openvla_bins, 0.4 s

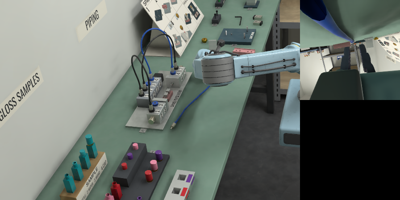R 288 -139 2080, 40 3 92, -91 -12 40, 21. Base. Camera 1901, -15 -82 -55

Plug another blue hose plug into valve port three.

137 128 146 126 129 128 76 128 128 128
